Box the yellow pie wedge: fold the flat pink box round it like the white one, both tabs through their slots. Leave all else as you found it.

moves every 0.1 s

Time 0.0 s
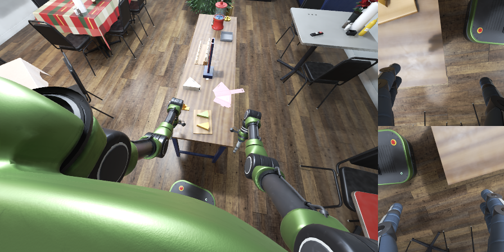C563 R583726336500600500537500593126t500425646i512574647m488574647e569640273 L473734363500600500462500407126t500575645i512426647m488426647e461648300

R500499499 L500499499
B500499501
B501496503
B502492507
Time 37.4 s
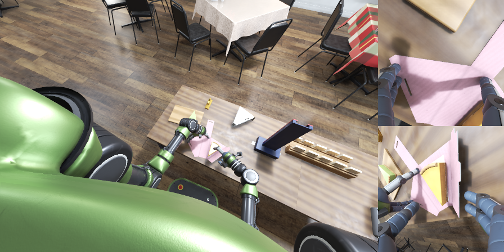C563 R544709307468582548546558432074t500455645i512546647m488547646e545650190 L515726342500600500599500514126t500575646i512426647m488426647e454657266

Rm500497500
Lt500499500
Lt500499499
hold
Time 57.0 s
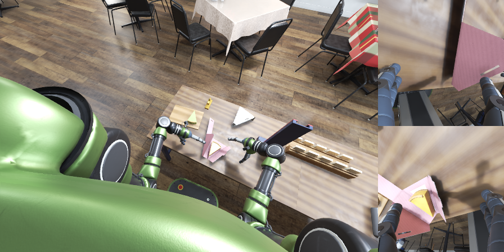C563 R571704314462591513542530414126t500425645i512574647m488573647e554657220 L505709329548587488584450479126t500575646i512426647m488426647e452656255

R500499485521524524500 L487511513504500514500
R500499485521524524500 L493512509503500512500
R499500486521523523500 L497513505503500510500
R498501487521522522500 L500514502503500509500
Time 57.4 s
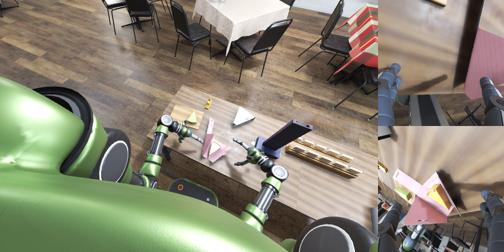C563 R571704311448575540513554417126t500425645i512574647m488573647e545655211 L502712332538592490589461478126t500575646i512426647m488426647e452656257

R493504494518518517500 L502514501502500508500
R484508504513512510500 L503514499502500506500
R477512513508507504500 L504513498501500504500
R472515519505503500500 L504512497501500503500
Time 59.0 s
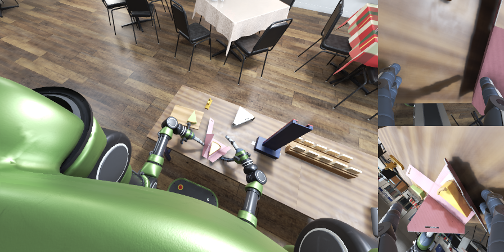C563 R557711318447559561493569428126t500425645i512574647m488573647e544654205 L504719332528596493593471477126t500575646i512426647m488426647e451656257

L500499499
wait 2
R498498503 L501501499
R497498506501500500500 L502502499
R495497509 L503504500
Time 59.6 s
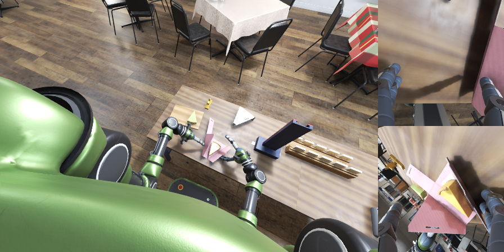C563 R557711320447558562493569428126t500425645i512574647m488573647e545654205 L505720332528596493593471477126t500575646i512426647m488426647e451656257

R495497509 L504504500
R496496508 L508500499
R496495506 L511496497
R496495505 L513494496500500499500
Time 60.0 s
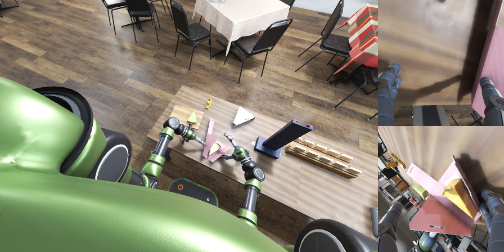C563 R555710322447558562493570428126t500425645i512574647m488574647e546655206 L507720331528596493593471477126t500575646i512426647m488426647e451656258

R496495504 L513494495500500498500
R496495505 L514495495499500497500
R496495505 L514497495499500497500
R496496505500501500500 L515498496
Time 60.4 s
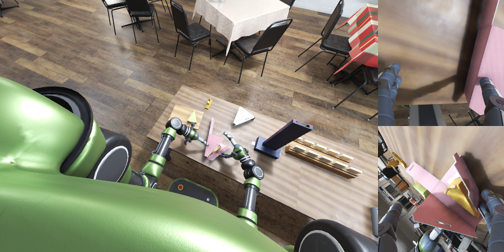C563 R554709324447558562493570429126t500425645i512574647m488574646e547655206 L512719330531595492592468477126t500575646i512426647m488426647e451656258

R496497505 L515499495
R495498505 L515499495
R496499505 L514500495
R496500504 L511501497
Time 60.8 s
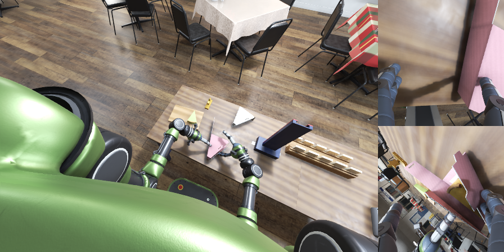C563 R553708326448558562493569428126t500425645i512574647m488574646e548655206 L516719329531595492592468477126t500575646i512426647m488426647e451656259

L508501497t500500499
hold
R499500500
hold
L500500499
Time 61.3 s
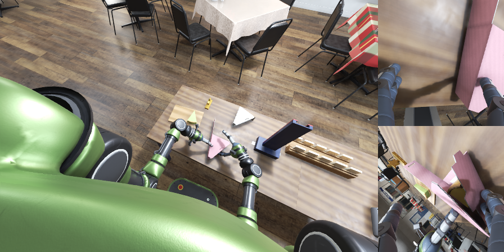C563 R553708326448558562493569428126t500425645i512574647m488574646e548655206 L518719329531595492592468477126t500575645i512426647m488426647e451656259

hold
hold
L500501499t500500501
L501502498500501500500
L501503498
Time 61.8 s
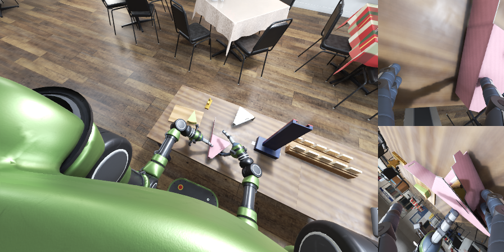C563 R553708326448558562493569428126t500425645i512574647m488574646e548655206 L518719329532595492592467477126t500576645i512426647m488426647e451656259

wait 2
Rm500499501 Lt500498501
hold
Lt500497501
hold
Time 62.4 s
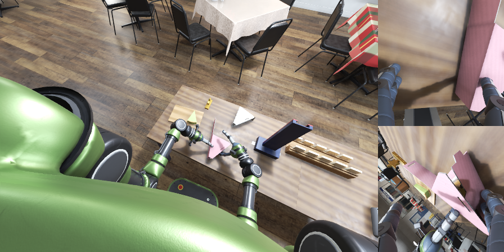C563 R553708326448558562493569428126t500425645i512574647m488575647e548655206 L518720328532594491591467477126t500576645i512426647m488426647e451656259

Rm500498500 L499501499t500497501
Lt500497501
hold
hold
R499499500 Lt500496501
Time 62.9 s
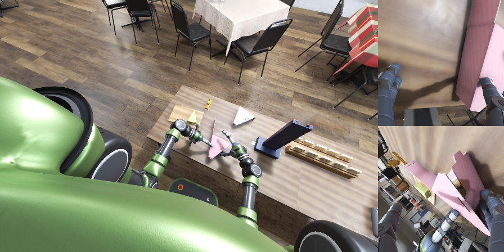C563 R553708326448558562493569428126t500425645i512574647m488574646e548655206 L518720329532594491591467477126t500576645i512426647m488426647e451656259

L497501499
Lt500496502
R499499501m500498501 L496501500
hold
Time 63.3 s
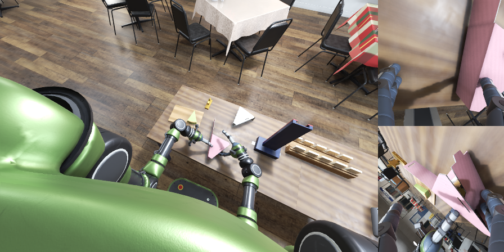C563 R552708327448558562493569428126t500425645i512574647m488574646e548655206 L518720329532594491591467477126t500576645i512426647m488426647e451656259

R498499501
R498499501 L498501499
R498499502
R498499502 Lt500496502
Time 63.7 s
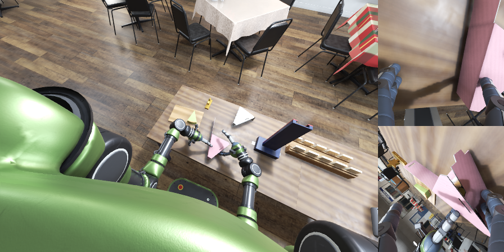C563 R552708327448558562493569428126t500425645i512574647m488575646e548655207 L517720329532594491591467477126t500576645i512426647m488426647e451656259

R498500502
R498500502 Lt500495502
R498499502
Rm500497502
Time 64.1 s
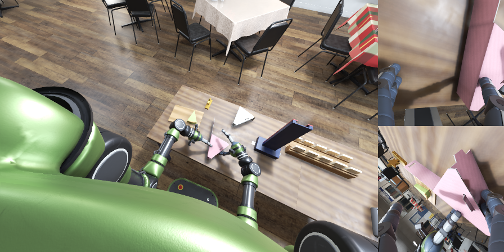C563 R551708328448558562493569428126t500425645i512574647m488575646e549655207 L517720329532594491591467477126t500575646i512426647m488426647e451656259

hold
Rm500496502
R499500500 Lt500497501
Rm500495501
hold
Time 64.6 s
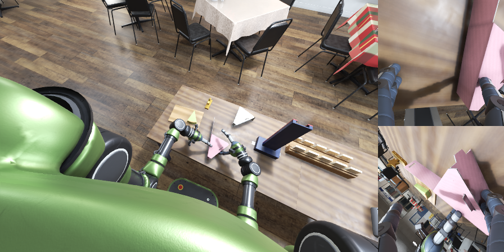C563 R551708328448559562493569428126t500425645i512574647m488575646e549655207 L517720329532594491591467477126t500575646i512426647m488426647e451656259

L500500499501500501500
R500499499 L501497498501500502500
R500499498m500495502 L505493497501499502500
L515493494t500498501
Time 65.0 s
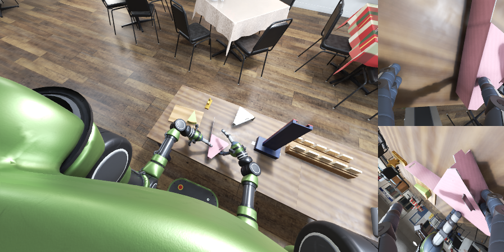C563 R551708328448559562493569428126t500425645i512574647m488573647e549655207 L518719328531595492592468477126t500572646i512426647m488426647e451656259

L526494492
Rm500499501 L530497491501500501500t500502499
Rm500501500 L528500492t500503499
R500500499 L519503494
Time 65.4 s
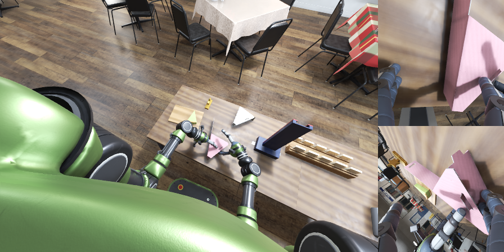C563 R551708328448558562492570428126t500425645i512574647m488572648e549655207 L525718326530595493592469477126t500574646i512426647m488426647e451656260

Rm500502499 L511505497
hold
L501503499
hold
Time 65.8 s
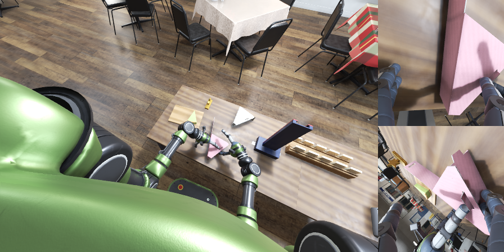C563 R552708328448558562492570429126t500425645i512574647m488574647e549655207 L528719326530595493592469477126t500575646i512426647m488426647e451657261

hold
hold
R505500493 L500494499
R510498486 L500488498501501501500t500495500i500504500m500504500
R517485483 L503483492510503501500t500488500i500512500m500512500
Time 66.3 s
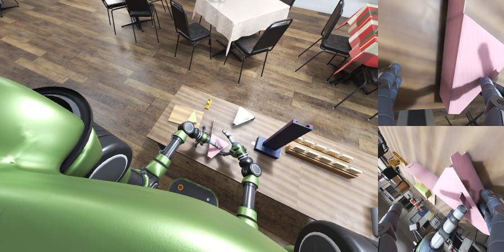C563 R553708326448558562492570429126t500425645i512574647m488574647e548655206 L528718325530595493592469477126t500574646i512427647m488427647e451656261

R522470487 L506482485519507501500i500512500
R526465505498497497500 L508483478528509501500t500490499i500511499m500511499
R528470523496494492500 L510483475533511501500t500498500i500501500m500501500
R523481535492488485500 L510483475535512501500t500486501i500510501m500510501
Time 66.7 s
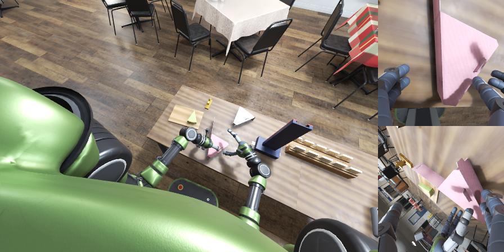C563 R560699326448560560496569428126t500425645i512574647m488574647e547655208 L531713321529595514590478463104t500562646i512440647m488440647e444656254

R515490538488484479500 L511483476535512501500t500497500i500501500m500501500
R506495535485480475500 L509485478532511500500t500487501i500511501m500511501
R500498532484479473500 L507487481527510500500t500502499i500500499m500500499
R496499528483478472500 L504491487518507500500t500492500i500506500m500506500
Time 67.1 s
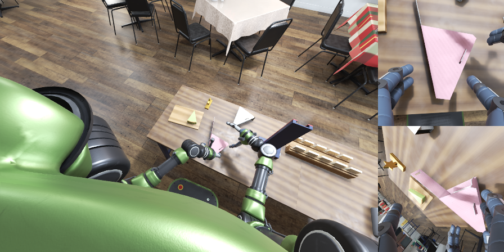C563 R563698337455579541526556421126t500425645i512574647m488574647e555657223 L533708315531585543585496447088t500552647i512447647m488447647e432653248

R493500526483478472500 Lt500505499i500497499m500497499
R491500524483478472500 L501498497
R490501523484478472500
R488501522484478472500
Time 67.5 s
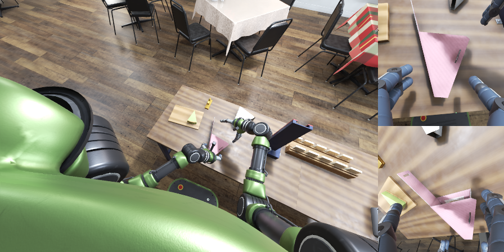C563 R562699345475595516558528424126t500425645i512574647m488574647e561655240 L534707313533581549583500444094t500556646i512445647m488445647e430653249

R487501522484478472500
R485502521484478472500
R484502521484478472500
R485503519485480474500
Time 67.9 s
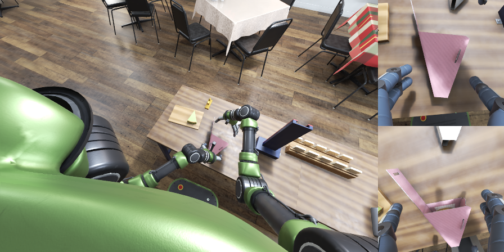C563 R558700351504600496579495439126t500425645i512574647m488574647e559650257 L534707313533581548583500444095t500557646i512444647m488444647e430652248

R485502517487482477500
R488502513489485482500
R490501510492488486500
R494500506495492491500
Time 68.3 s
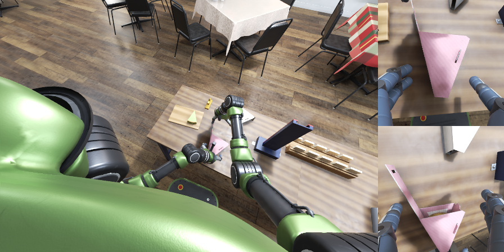C563 R555701355526596486584471454126t500425645i512574647m488574647e555644269 L534707313533581548583500444095t500557646i512444646m488444647e430652248

hold
R499500500
hold
hold
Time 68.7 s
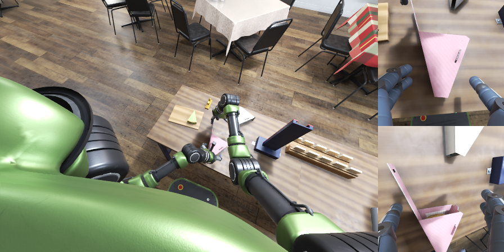C563 R554701357532594485584465460126t500425645i512574647m488574647e554642272 L534707313533581548583500444095t500557646i512444646m488444647e430652248

hold
hold
hold
R500499498
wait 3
R500507499 L503508504t500496500i500504500m500504500
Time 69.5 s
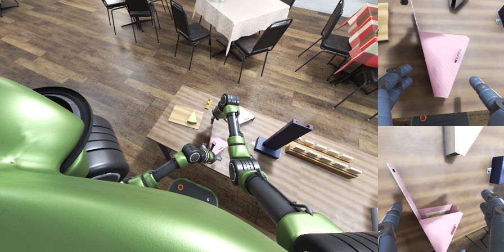C563 R554701356532594485584465460126t500425645i512574647m488574647e554643271 L534707313533581548583500444095t500557646i512444646m488444647e430652248

R500515500 L507516509t500492501i500507501m500506501
R500522501 L510524514501499499500t500497500i500503500m500503500
R500525502 L512526517t500491500i500507500m500508500
R500525501500500500500 L511528517t500502500i500499500m500499500
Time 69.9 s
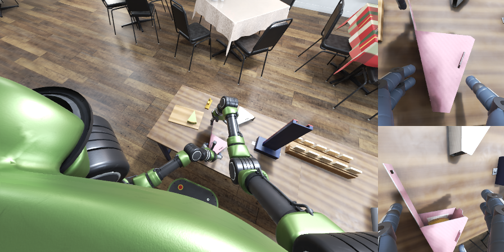C563 R554708357532593485584464460126t500425645i512574647m488574647e554642272 L537714317533581549583500445081t500549646i512451647m488451647e434654250

R499523500 L511528517t500502500m500499500
R499516500 L511527516i500497500m500497500
L510524515
L507517510500499500500
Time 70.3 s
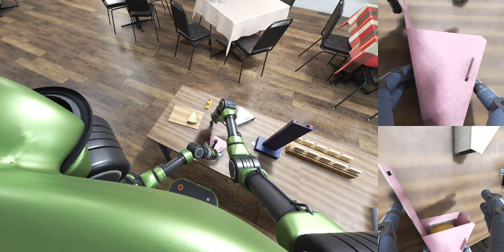C563 R554713357532593484584464460126t500425645i512574647m488574647e553641273 L541722323533581549583500445087t500553646i512448647m488449647e440655254

R500500499
hold
hold
hold
Lt500497500i500504500m500504500
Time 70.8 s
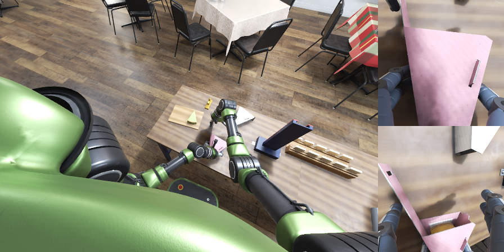C563 R554713357532593485584464460126t500425645i512574647m488574647e553641273 L541724324532581550584500445087t500553646i512448647m488449647e442656255

hold
Lt500496500i500505500m500505500
Lt500496500i500499500m500505500
Lm500505500
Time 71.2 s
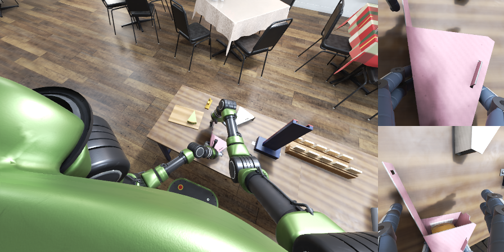C563 R554713357532593485584464460126t500425645i512574647m488574647e553641273 L541724323532581549584500445079t500548646i512451647m488454647e442656255

Lt500496500m500505500
Lt500501500m500505500
Lm500505500
Lt500499500i500501500m500501500
